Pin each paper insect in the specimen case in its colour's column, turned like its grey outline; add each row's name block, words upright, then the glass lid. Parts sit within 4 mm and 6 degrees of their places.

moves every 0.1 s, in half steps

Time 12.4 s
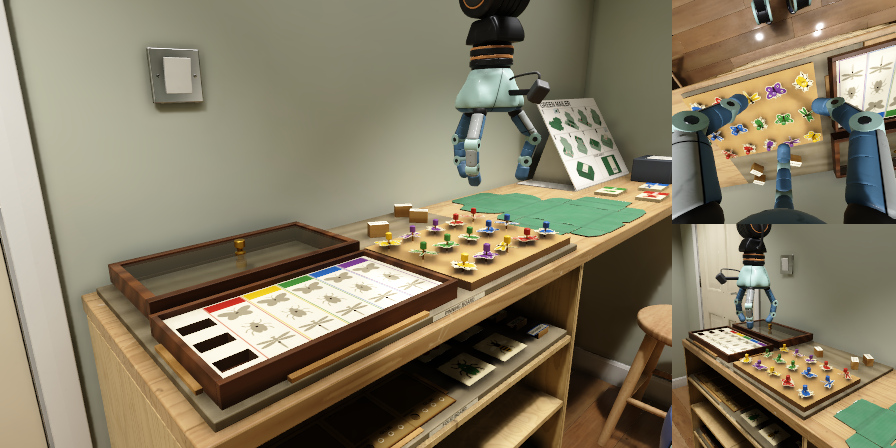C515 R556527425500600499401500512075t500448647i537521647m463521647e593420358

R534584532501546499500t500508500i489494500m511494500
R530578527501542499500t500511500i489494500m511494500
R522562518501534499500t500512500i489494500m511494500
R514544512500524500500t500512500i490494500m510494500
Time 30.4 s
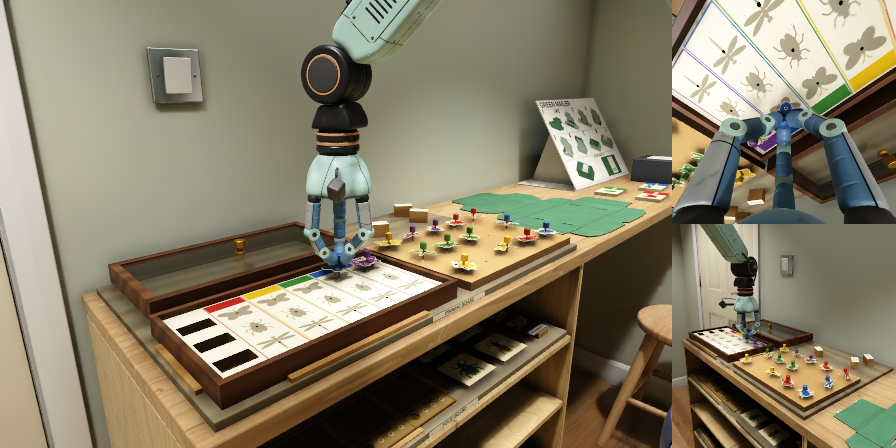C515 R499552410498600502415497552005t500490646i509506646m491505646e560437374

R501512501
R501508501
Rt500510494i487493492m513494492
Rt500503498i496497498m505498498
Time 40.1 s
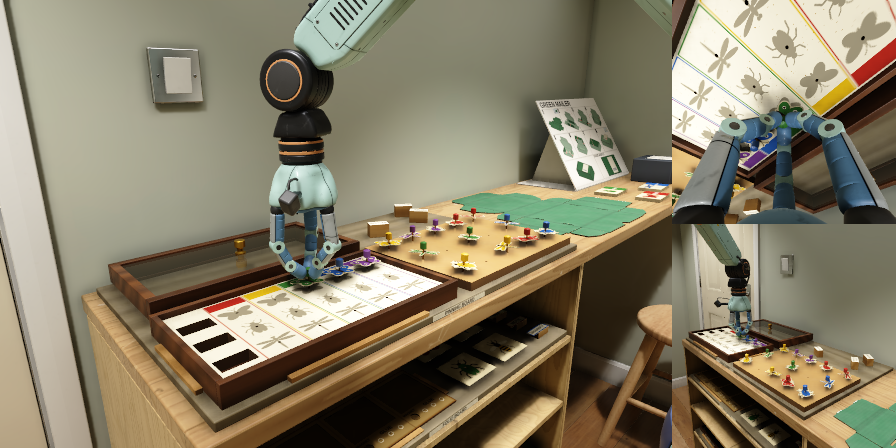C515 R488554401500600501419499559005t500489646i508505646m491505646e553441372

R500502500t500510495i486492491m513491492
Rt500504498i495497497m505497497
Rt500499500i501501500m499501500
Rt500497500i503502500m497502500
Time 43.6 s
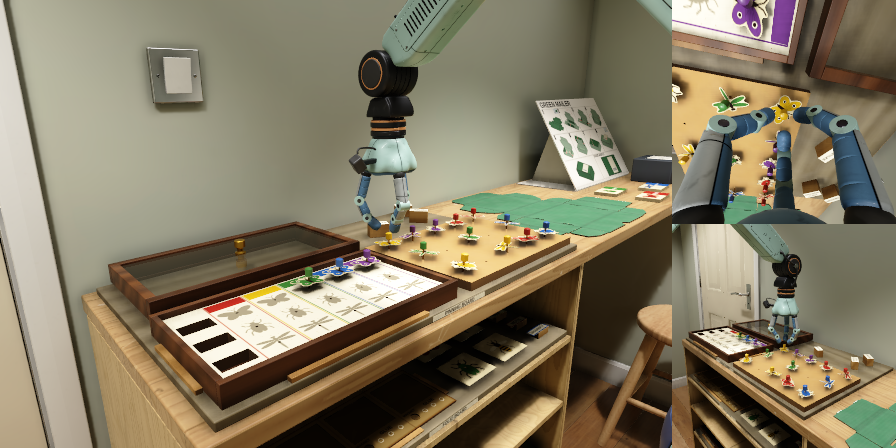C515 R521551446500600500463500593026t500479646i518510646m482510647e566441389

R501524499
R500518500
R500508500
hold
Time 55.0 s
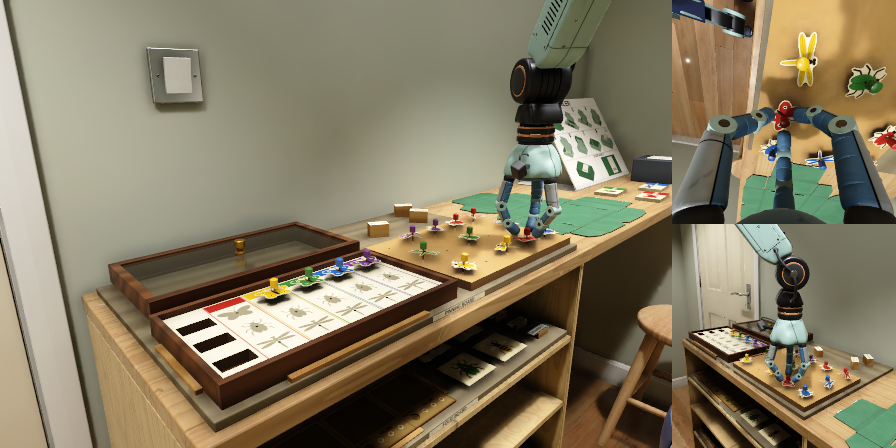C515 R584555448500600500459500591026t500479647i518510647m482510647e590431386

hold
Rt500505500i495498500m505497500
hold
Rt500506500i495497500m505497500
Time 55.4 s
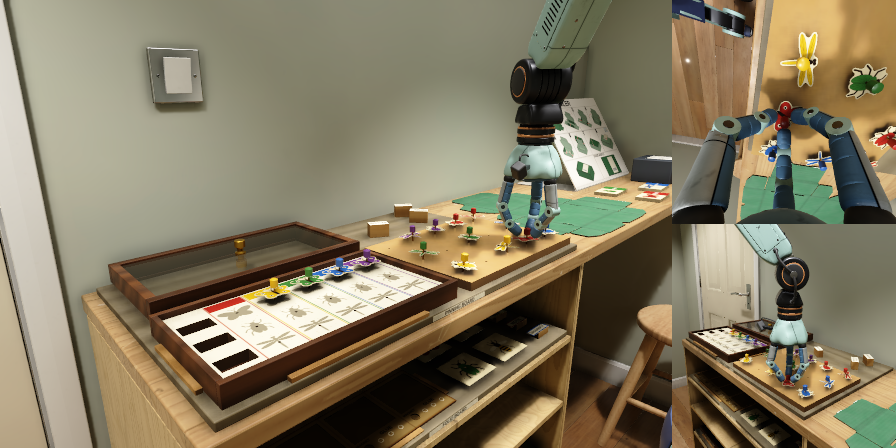C515 R584555448500600500459500591017t500483647i514509647m486508647e590431387

Rt500506500i495497500m505497500
Rt500505500i495497500m505497500
Rt500506500i495497500m505497500
Rt500504500i499499500m501499500
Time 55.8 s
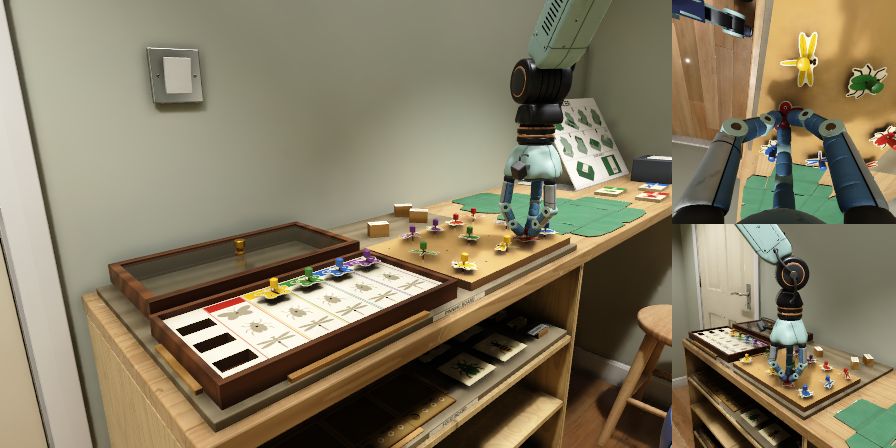C515 R584555448500600500459500591008t500489648i511506648m489506648e590431387

Rt500506497i492495495m508495495
Rt500511493i485491490m515491490
Rt500515490i480488486m520488485
Ri481489487m519489486
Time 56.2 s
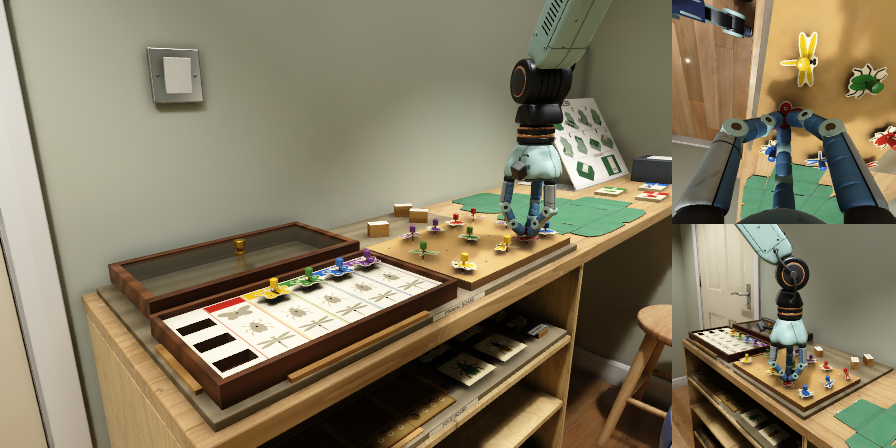C515 R584555448500600500459500591005t500490646i510506646m491505646e590431387

Rt500514492m519490487
hold
hold
R500492500
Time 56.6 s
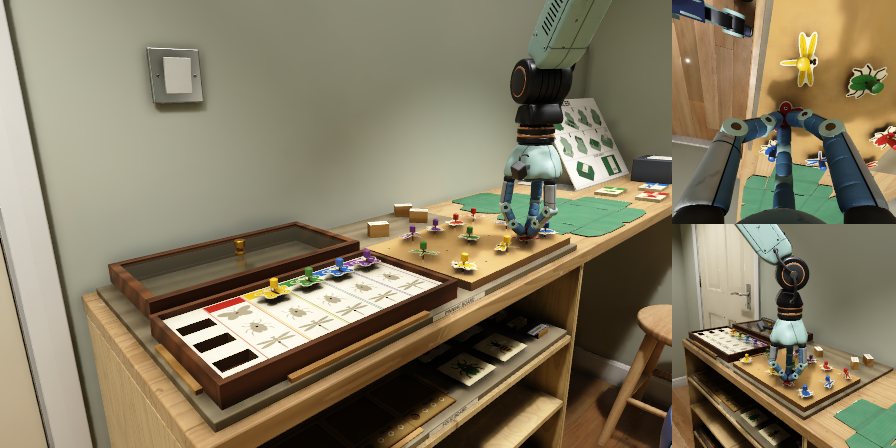C515 R584555448500600500459500591005t500490646i510506646m491505646e590431387

R497480500
R496462498
R493452495
R479452489500498500500
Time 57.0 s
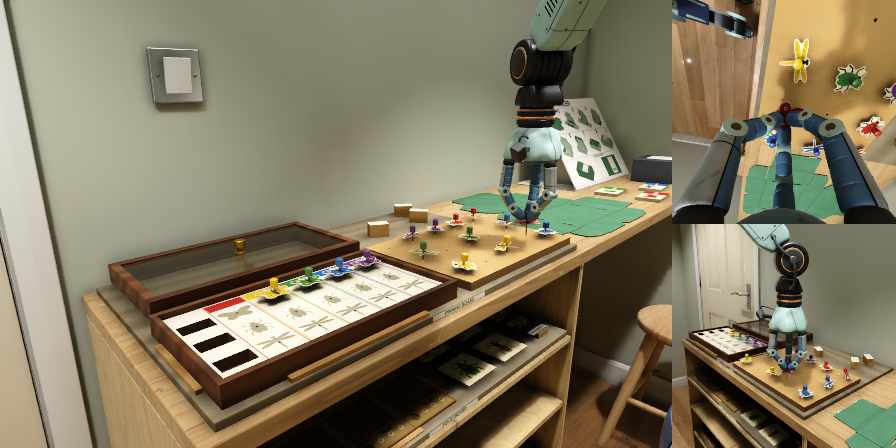C515 R582546447500600500459500591005t500490646i510506646m491505646e591428382

R460460479499494499500
R438474467499492499500
R420486456499490501500
R412496450499488501500
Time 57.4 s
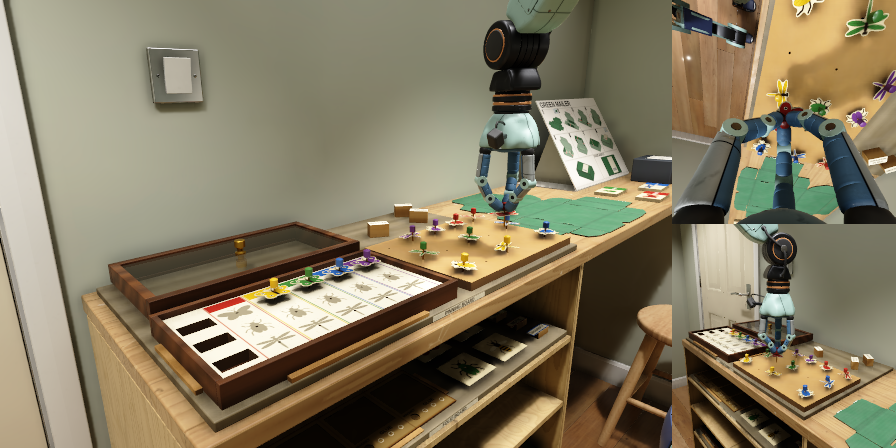C515 R568541439500600500453500588005t500490646i510506646m491505646e589426374

R408498448500488500500
R404500447500488500500
R405500448499486501500
R405500448499486501500
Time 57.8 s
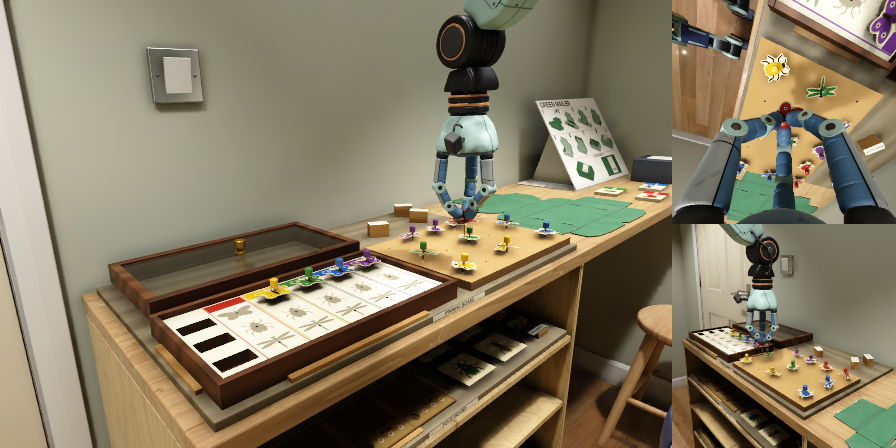C515 R547541427501600500444500583005t500490646i510506646m491505646e585425370

R404502447500488503500
R404502447500488503500
R404500447499486501500
R402500448499488501500
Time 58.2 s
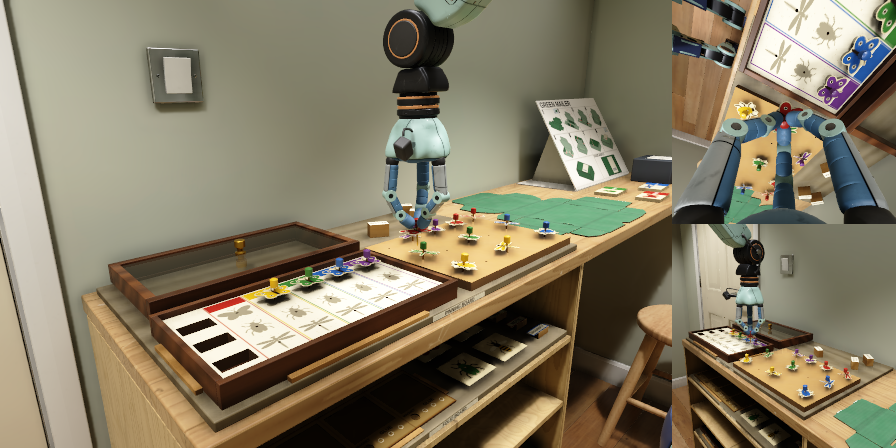C515 R526541415501600500436500577005t500490646i510506646m491505646e579426369

R402502448499488501500
R405502448499486501500
R404500447499486501500
R404500447499488501500
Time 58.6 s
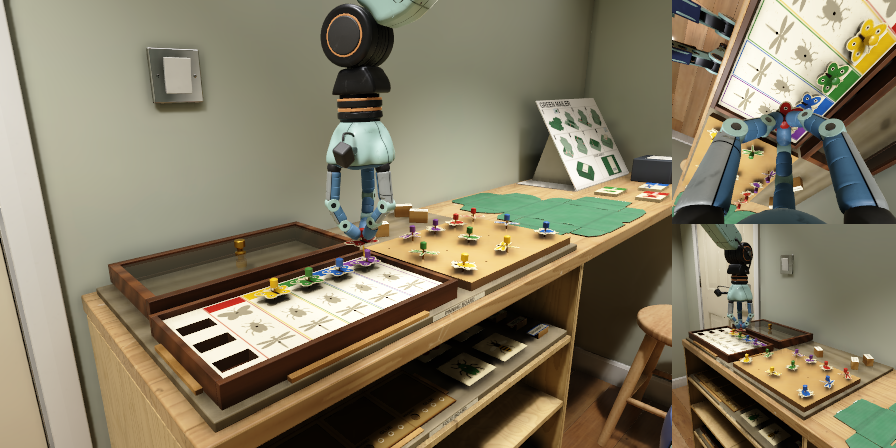C515 R505541404501600500429501571005t500490646i510506646m491505646e569430369

R404502447499488501500
R402502448500488503500
R405500448500488503500
R406500450499488501500
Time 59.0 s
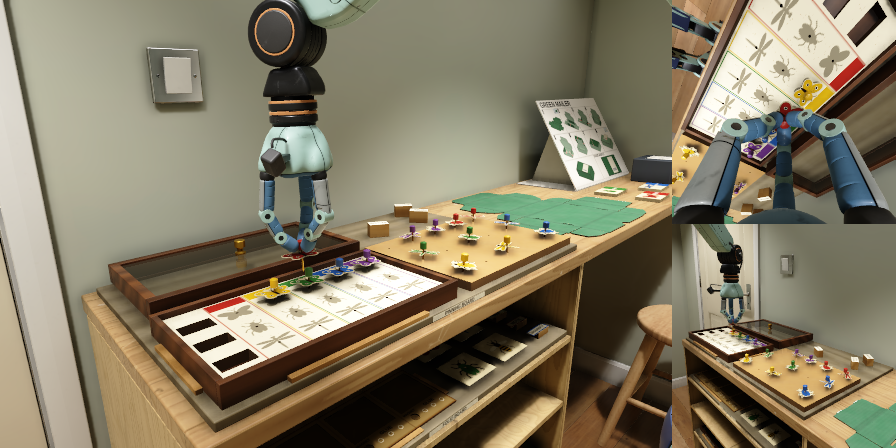C515 R484541392501600500423500564005t500490646i510506646m491505646e557436367

R406502450499488501500
R420510456499488501500
R438518464501492501500
R462524478501496501500
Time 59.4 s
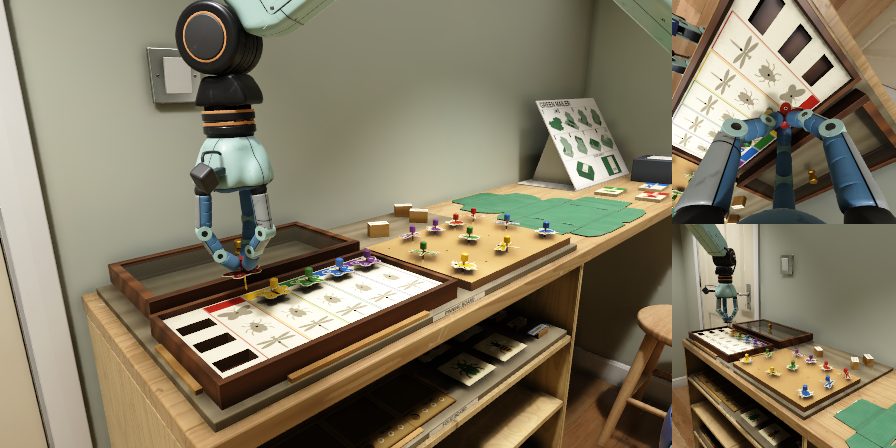C515 R468544383501600500419500558005t500490646i510506646m491505646e545444365

R478526487
R490518495499498501500
R497510500
R499504501
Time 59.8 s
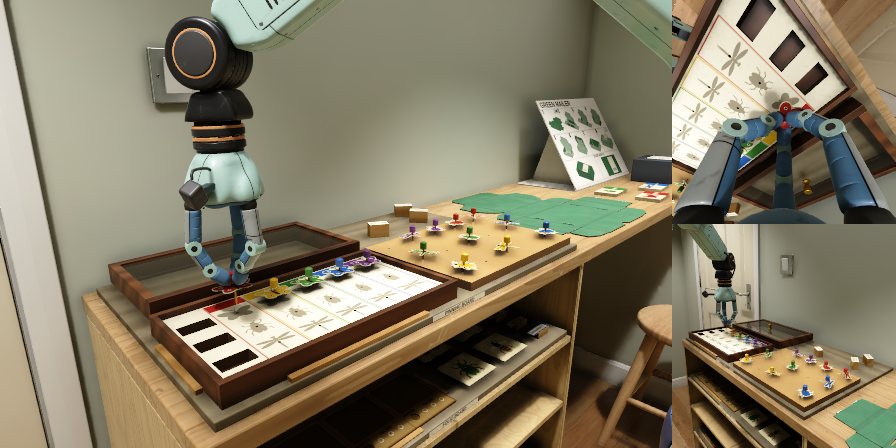C515 R466547382500600500418500557005t500490646i510506646m491505646e542447364

R500502500i480490487m518490489
hold
hold
R501506501503496503500
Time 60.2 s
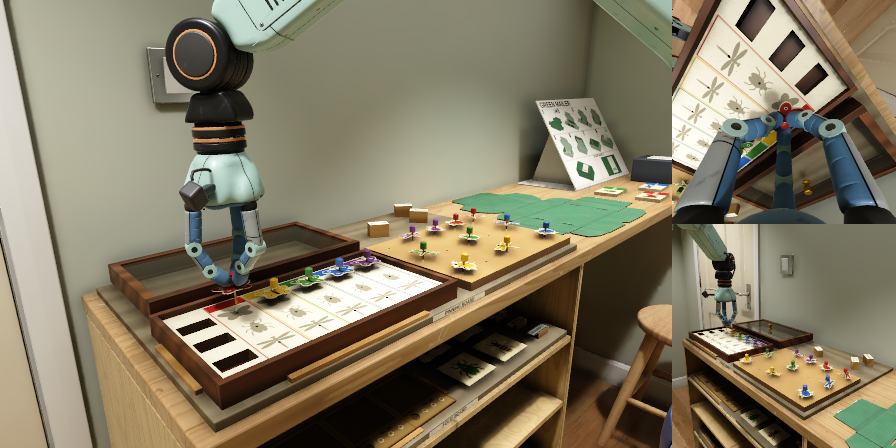C515 R466548382500600500418500557005t500490646i509506646m491505647e542447365

R503512500503494506500
R504512499
R500510500500498500500
R500510500i481489487m519490488
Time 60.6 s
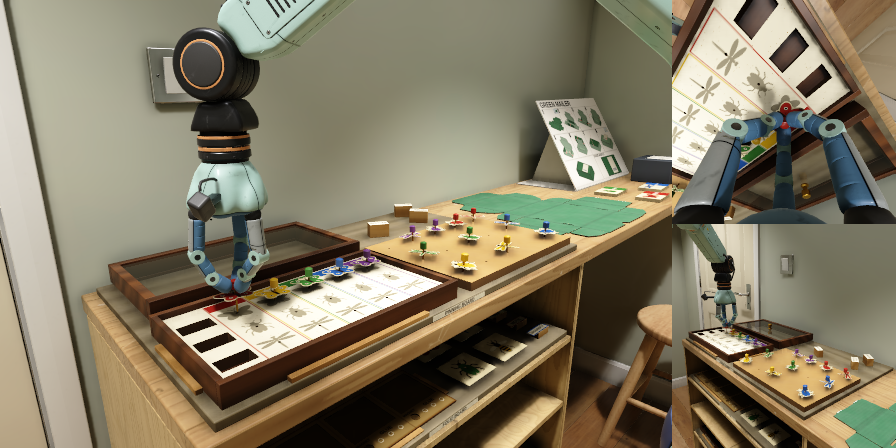C515 R466550382498600501416498555005t500490646i509506646m491505647e542447365

R500508500
R500504500
R500502500
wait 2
R500502500
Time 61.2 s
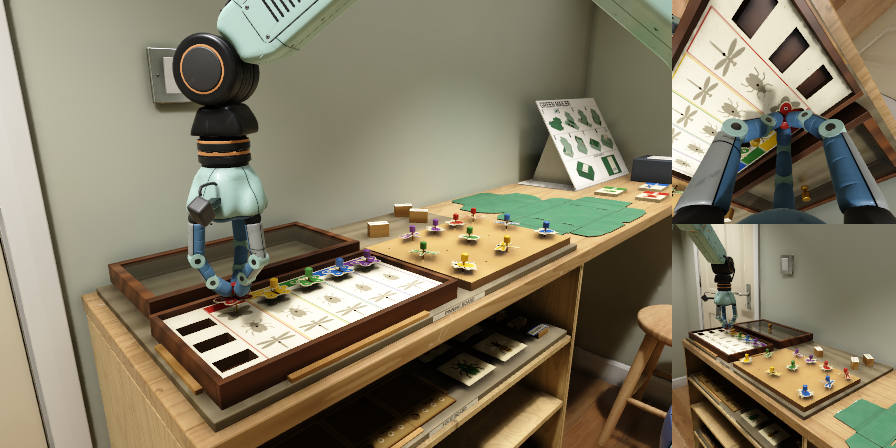C515 R466551382498600501416498555005t500490646i509506646m491505647e542447365

hold
R500502500
R500502500
hold
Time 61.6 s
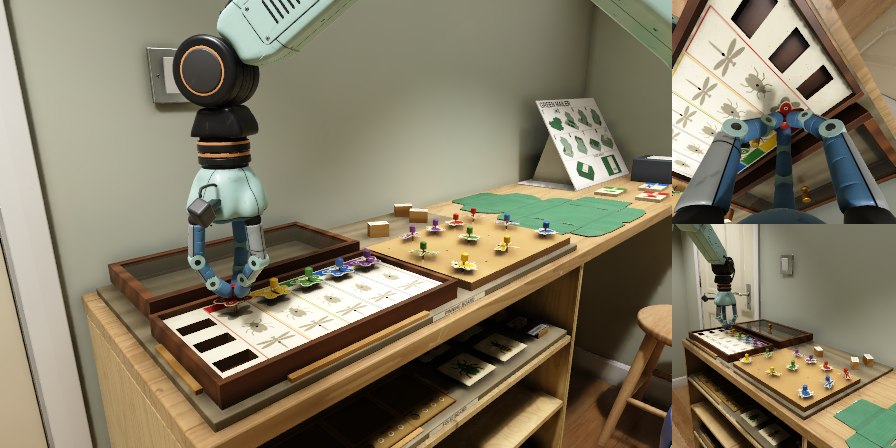C515 R466552382498600501416498555005t500490646i509506646m491505647e542447365

hold
R500504500
R501510501
R501512501t500513493m520491487
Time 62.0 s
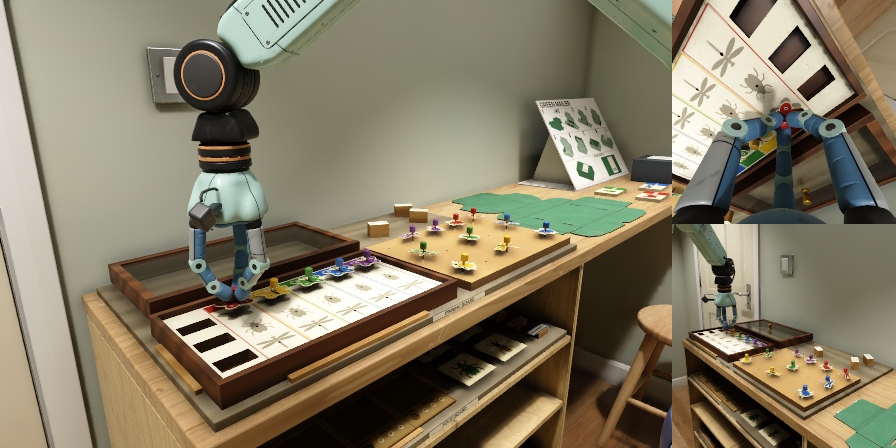C515 R466553382498600501416498555005t500490646i509506646m491505647e541448365

R501510501
hold
Rt500510495i485492491m515493491
Rt500503498i495497497m505497497
Rt500499500i501501500m499500500
Rt500497500i503502500m497502500
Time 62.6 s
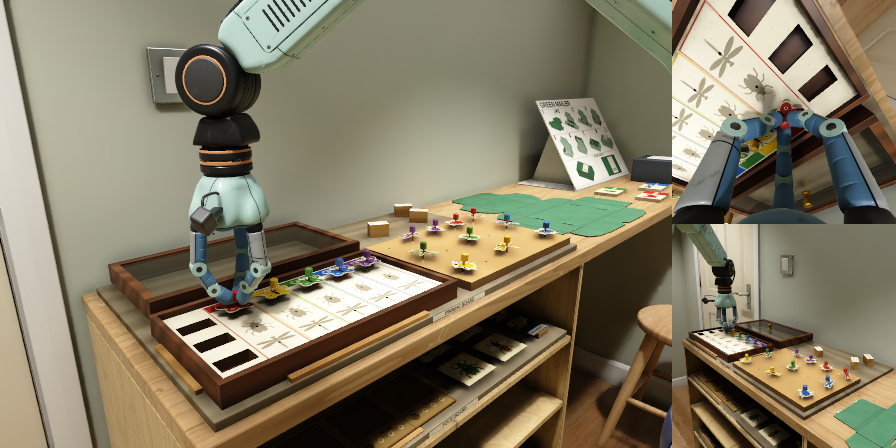C515 R466554382498600501416498555008t500489646i510506647m490506647e541448365

Rt500496500i503502500m497502500
hold
Rm498501500
Rt500499500
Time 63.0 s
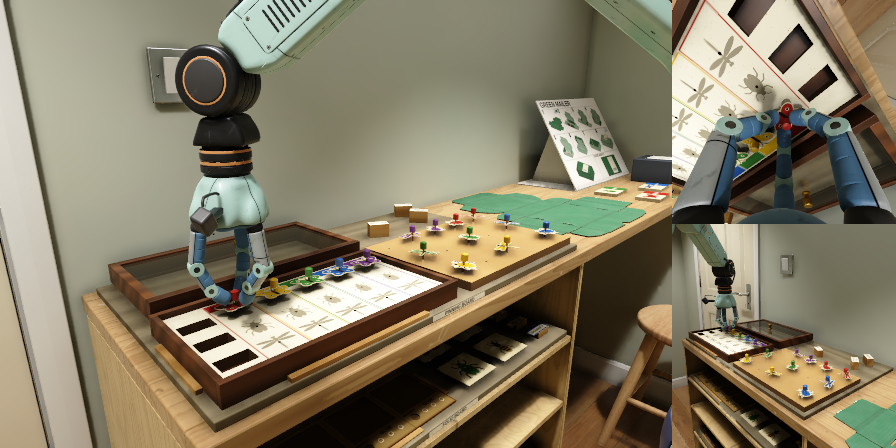C515 R466554382498600501416498555015t500485646i513508646m487508647e541448365

Rt500499500i501500500
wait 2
R499492501t500499500
R499480501t500495500i504502500m496503500
R504472504
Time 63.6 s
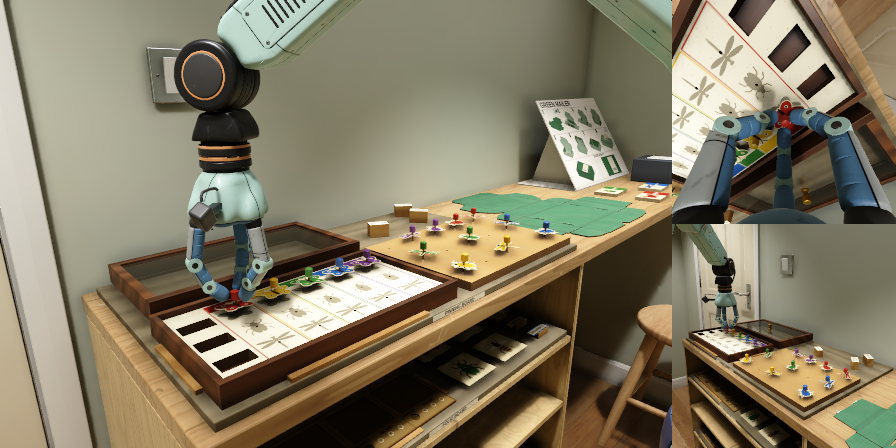C515 R466552382498600501416498555018t500483646i515508646m486508647e542447365

R514470512500502500500m496502500
R527476527500506500500i502501500
R542486543500510500500
R555492561500514500500
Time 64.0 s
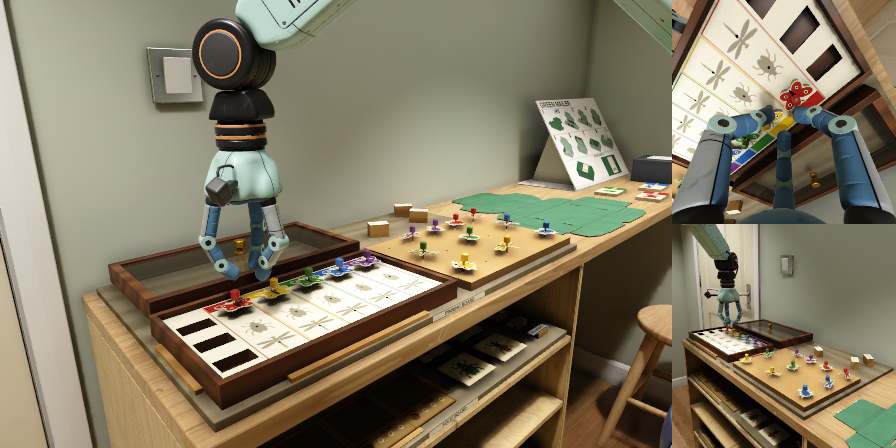C515 R472547388498600501419498558026t500479646i518510646m482510647e547443367

R564498569500518500500
R570502572500518497500
R571502576500518497500
R572502578499518499500
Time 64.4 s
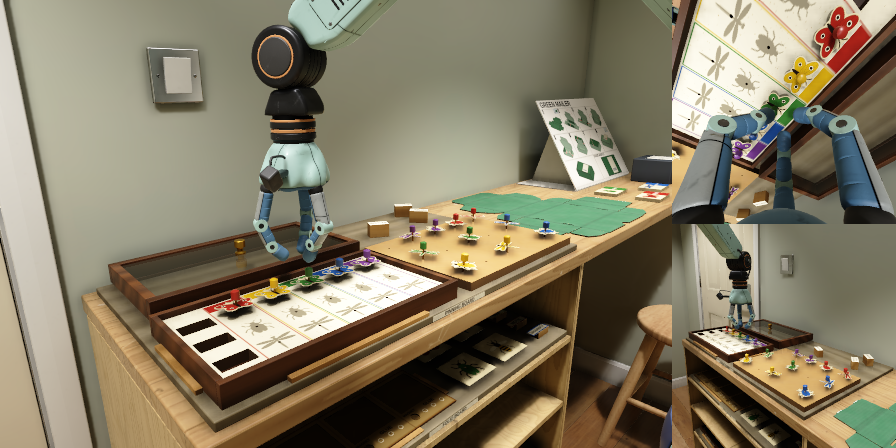C515 R484547402499600501426498567026t500479646i518510646m482510647e555439372

R574500576500520500500
R574500576501520499500
R572500578501518499500
R572502578500518497500
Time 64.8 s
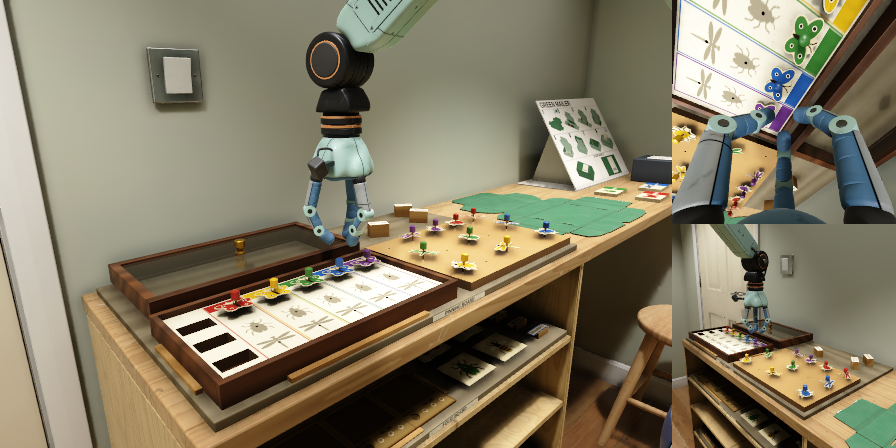C515 R502547421499600501438498578026t500479646i518510646m482510647e562437378

R572502578499518499500
R571502576500518500500
R570500575501518499500
R572500578500520497500
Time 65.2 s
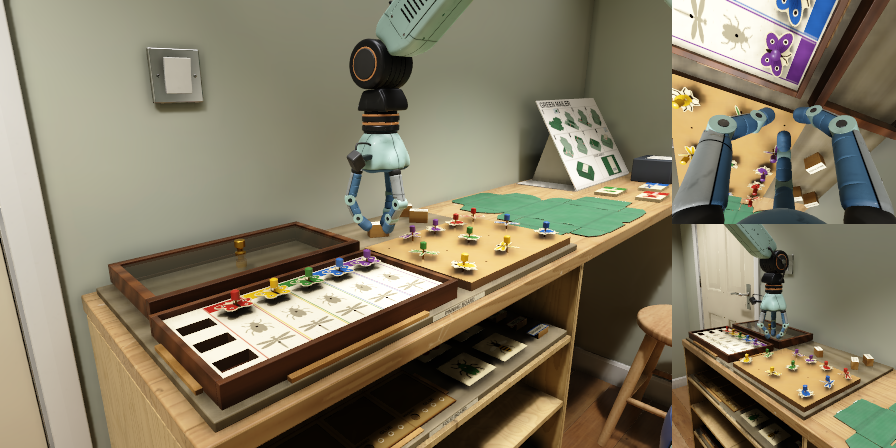C515 R516547436499600500448499585026t500479646i518510646m482510647e568437384

R571502576500520497500
R571502576501518499500
R571502576500518500500
R567502572500518500500
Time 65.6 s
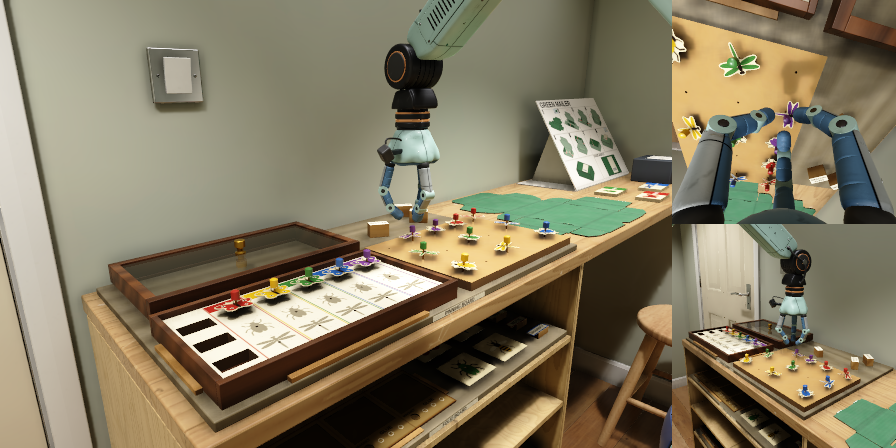C515 R534548455499600500462500593026t500479646i518510646m482510647e572440392

R560502564501516499500
R547500549501512499500
R535500536501508499500
R519500521501504499500
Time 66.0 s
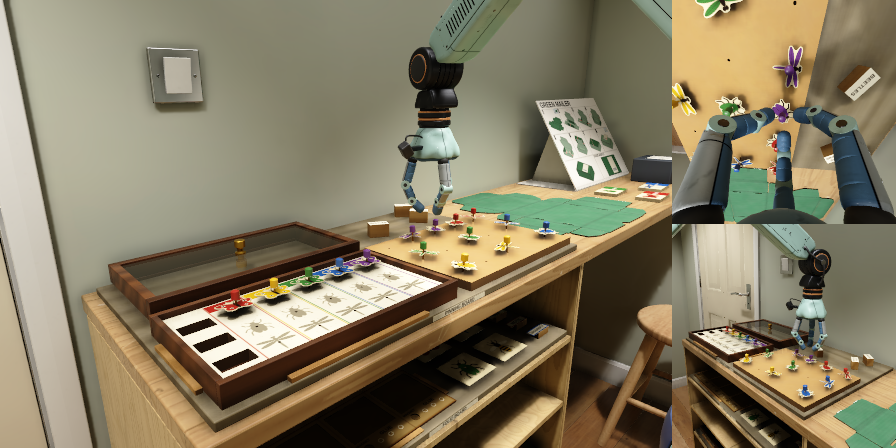C515 R544548467500600500471500596026t500479646i518510646m482510647e576443397

R508500509500502500500
hold
R500500500
hold
hold
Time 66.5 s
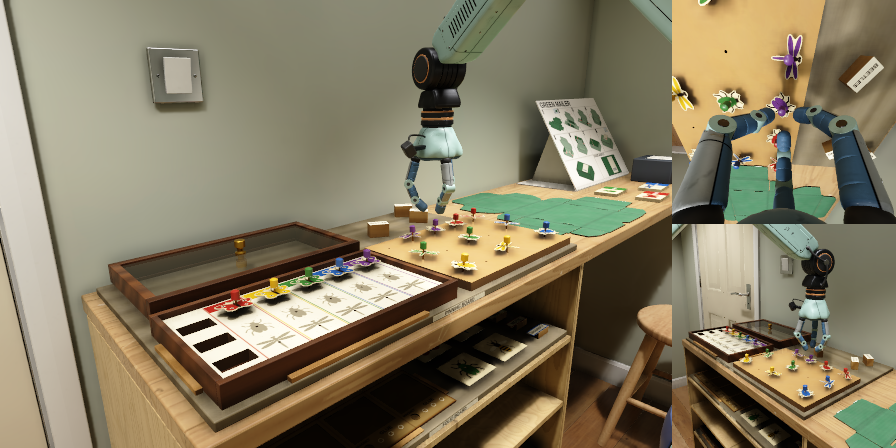C515 R546548468500600500472500596026t500479646i518510646m482510647e576443398

R501508499
R503518497
R503524497
R501526499
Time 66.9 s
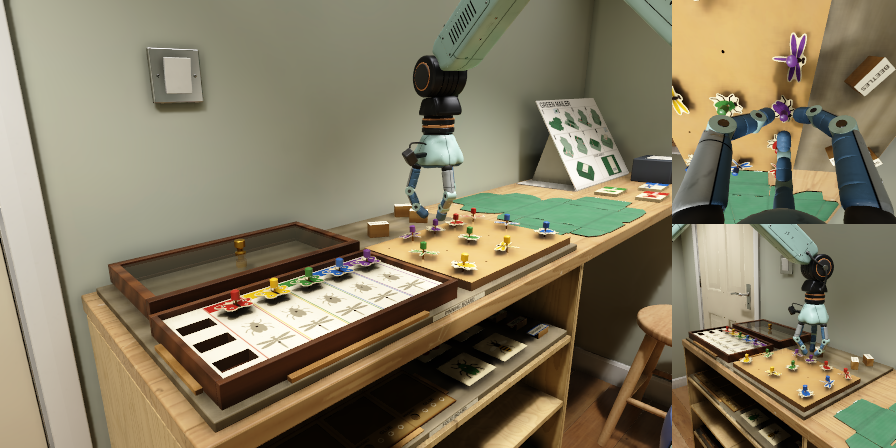C515 R546552467500600500472500596026t500479646i518510646m482510647e576444399

R500522500
R500518500
R500510500
hold
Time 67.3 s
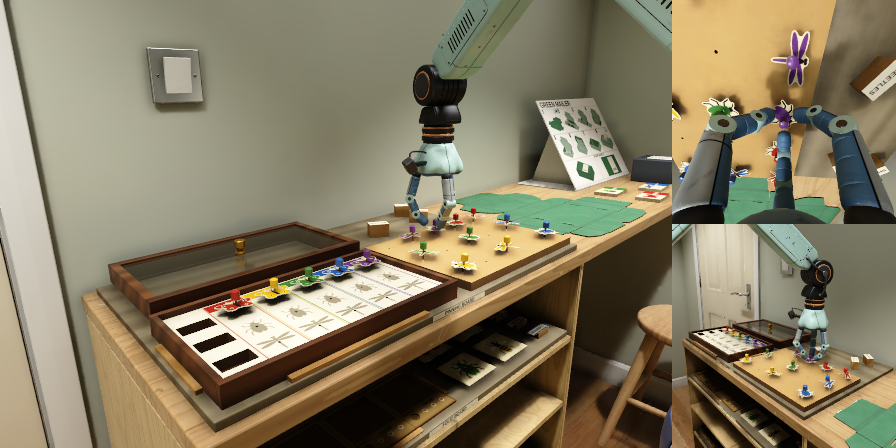C515 R546555467500600500472500596026t500479646i518510646m482510647e575445400

R500500500
Rt500504500i496498500m505497500
hold
Rt500504500i496498500
Rt500504500i496498500m505497500
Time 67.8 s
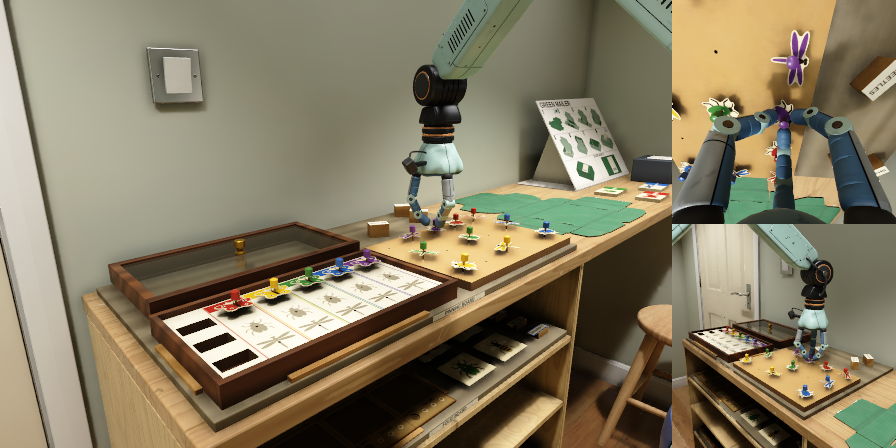C515 R546555467500600500472500596017t500484646i514508647m486508647e575445400

Rt500504500i496498500m505497500
Rt500504500i496497500m505497500
Rt500504500i496497500m505497499
Rt500504501i498499500
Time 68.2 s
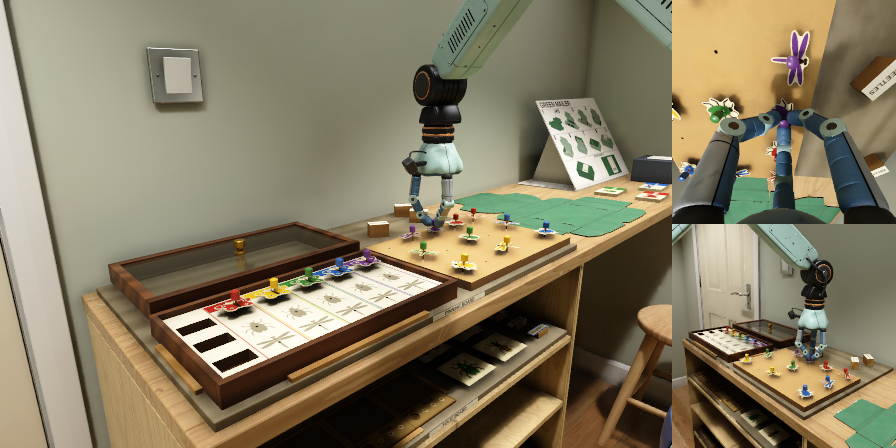C515 R546555467500600500472500596008t500487647i511506647m491505647e575445400

Rt500504498i493496496m507496496
Rt500510494i486492491m514492491
Rt500514490i480489486m519489486
Ri482490487
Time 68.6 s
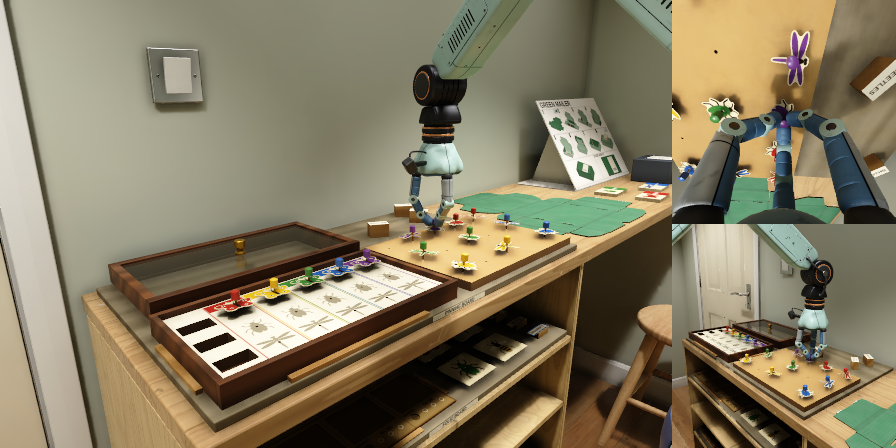C515 R546555467500600500472500596005t500489646i510506646m492504646e575445400

Rt500513493i482490488m518490488
hold
hold
R500492500t500509495i488493493m512494493
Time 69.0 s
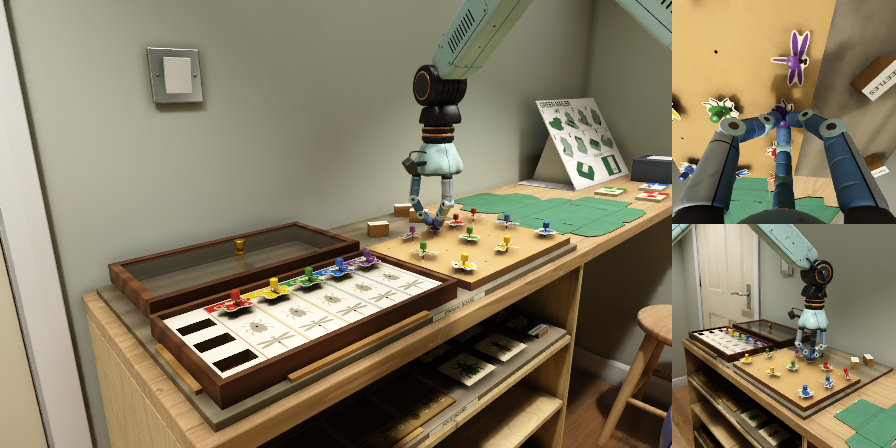C515 R546555467500600500472500596005t500488646i510506646m492504646e575445400

R499482499
R499468499i488492493
R499458496
R492454485500496500500
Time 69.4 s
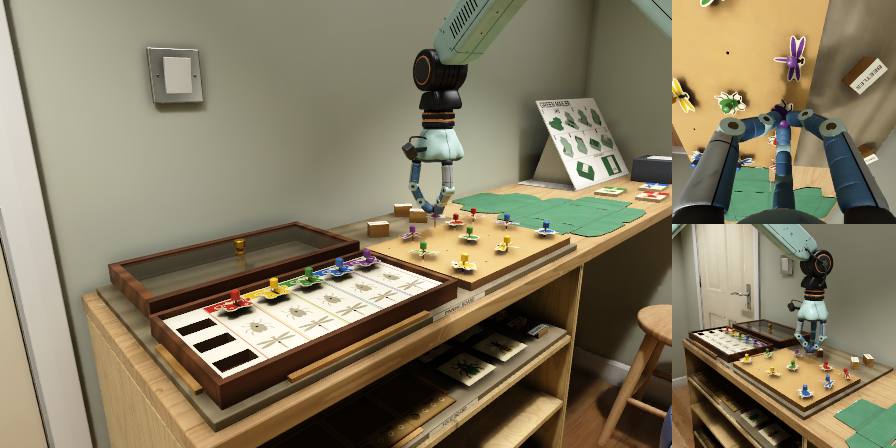C515 R546547467500600500472500596006t500488646i510505646m492504646e576443398

R485456471500492500500
R474468450500484500500
R467484433499476499500
R460492423499472499500
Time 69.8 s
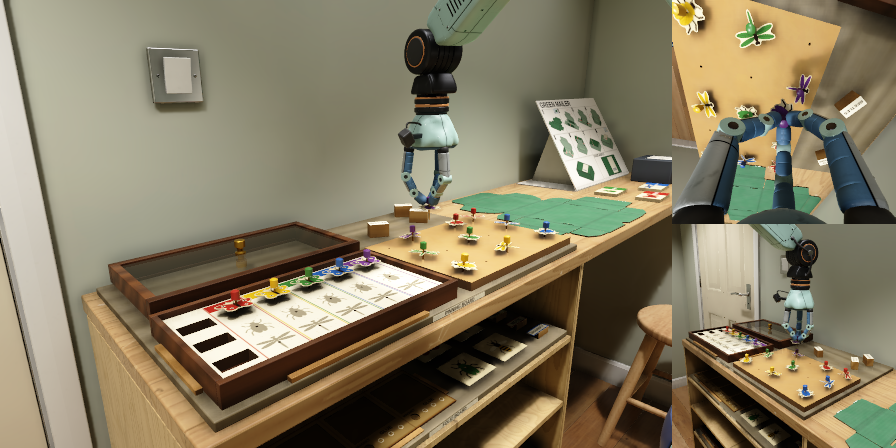C515 R541542457500600500461500592006t500488646i510505646m492504646e576437389

R455498414500470500500
R454500410500468500500
R455500411499466501500
R457500413497466500500t500511495i486491491m514493492
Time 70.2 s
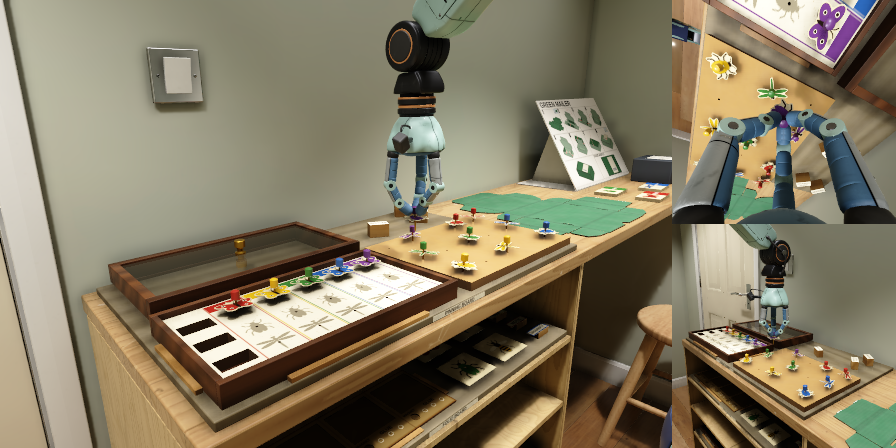C515 R531541437500600501440500580006t500488646i510505646m492504646e575431379

R454500412497468500500t500512493i484490489m515492490
R454500412499468501500t500513493i483490489m516491490
R459500418500470500500t500514492i482489488m517491489
R467510430500476500500
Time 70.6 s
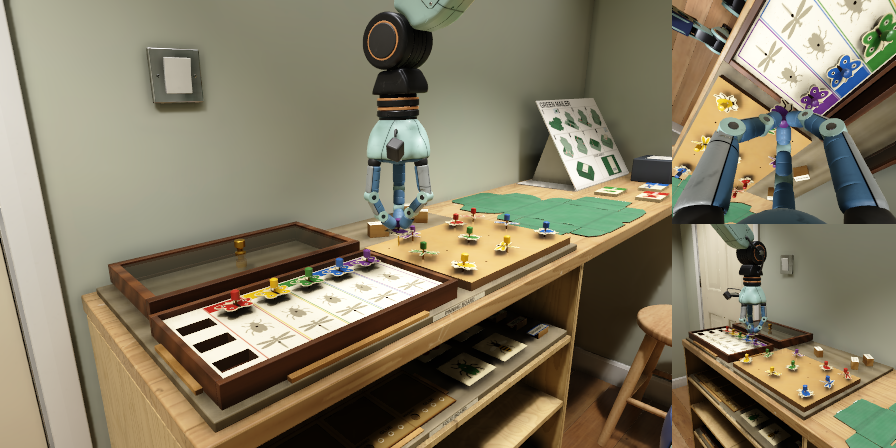C515 R520542416501600501421500561005t500489645i510505646m492504646e575429371

R475520448499482501500i483489488
R482524468499488501500
R490524482
R496518493
